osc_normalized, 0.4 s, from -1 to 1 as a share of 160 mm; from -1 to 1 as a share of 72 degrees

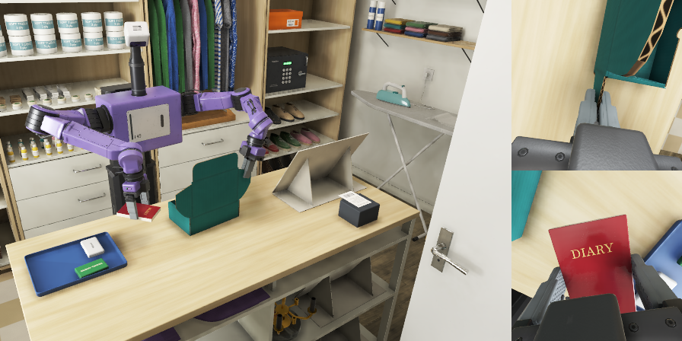R 524 -254 123, 7 4 -100, 63 -78 1, 84. L 622 150 186, -3 -30 -95, -100 -2 4, 7. Base. Camera 1768 -795 923, -68 59 -44, 64 77 4

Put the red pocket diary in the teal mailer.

[0.062, 0.646, -0.004, 0.002, -0.009, -0.251, -0.48, 0.000, 0.000, 0.000, 0.000, 0.000, 0.000, 0.90, 0.000, 0.000, 0.000]
